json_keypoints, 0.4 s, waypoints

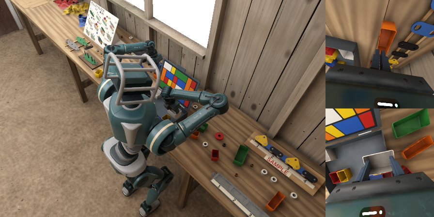R 317 -21 129, 31 -2 -95, -4 -100 1, 54. L 518 347 87, 0 -44 -90, 100 2 -1, 4. Base. Camera -382 -656 1274, 44 46 -77, 73 -68 1
{"right": {"points": [280.6, -17.8, 243.1, 319.1, 16.2, 128.6, 315.9, -57.3, 129.3]}, "left": {"points": [518.1, 399.7, 195.1, 530.4, 347.5, 87.1, 506.3, 347.1, 87.2]}, "base": [0.0, 0.0, 0.000]}

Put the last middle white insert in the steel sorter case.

{"right": {"points": [246.2, 69.1, 224.8, 283.6, 105.7, 110.2, 282.2, 28.7, 111.0]}, "left": {"points": [516.7, 396.2, 184.0, 534.5, 343.0, 77.1, 507.5, 340.9, 77.1]}, "base": [-0.1, 0.1, 0.000]}
